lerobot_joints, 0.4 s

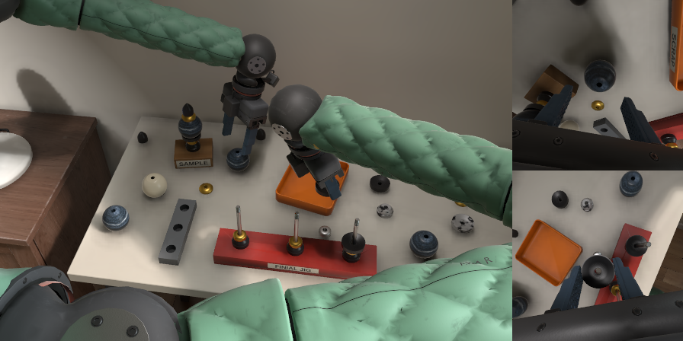R joints 96 66 -106 132 -114 90 -62, 615 -349 173, 22 -26 -94, -77 -63 -1, 43. L joints 96 7 -115 80 108 -80 28, 776 -116 87, -20 17 -97, -63 -78 0, 70. Torso joints 714. Base. Camera -78 -430 913, 67 21 -71, 28 -96 -2
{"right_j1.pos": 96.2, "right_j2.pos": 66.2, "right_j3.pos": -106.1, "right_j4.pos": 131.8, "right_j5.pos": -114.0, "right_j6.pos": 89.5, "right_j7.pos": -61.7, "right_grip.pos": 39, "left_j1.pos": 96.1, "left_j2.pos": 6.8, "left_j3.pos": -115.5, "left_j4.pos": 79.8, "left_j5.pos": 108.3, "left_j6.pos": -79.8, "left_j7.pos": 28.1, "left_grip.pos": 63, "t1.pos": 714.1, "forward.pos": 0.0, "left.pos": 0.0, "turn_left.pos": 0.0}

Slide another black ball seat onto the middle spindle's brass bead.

{"right_j1.pos": 96.1, "right_j2.pos": 65.4, "right_j3.pos": -104.5, "right_j4.pos": 137.7, "right_j5.pos": -111.3, "right_j6.pos": 94.0, "right_j7.pos": -53.1, "right_grip.pos": 31, "left_j1.pos": 96.1, "left_j2.pos": 6.8, "left_j3.pos": -115.5, "left_j4.pos": 79.7, "left_j5.pos": 108.3, "left_j6.pos": -79.8, "left_j7.pos": 28.0, "left_grip.pos": 63, "t1.pos": 713.8, "forward.pos": 0.0, "left.pos": 0.0, "turn_left.pos": 0.0}
